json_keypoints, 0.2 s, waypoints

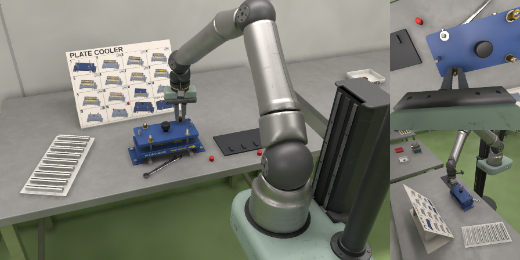R 130 -552 104, 0 0 -100, 99 -17 0, 12. Camera 461 558 856, -27 -77 -57, -95 32 2
{"arm": {"points": [129.8, -552.4, 224.4, 114.0, -549.3, 104.4, 145.6, -554.8, 104.3]}}

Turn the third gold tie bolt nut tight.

{"arm": {"points": [129.2, -551.9, 224.5, 125.2, -542.6, 104.5, 133.8, -560.8, 104.5]}}
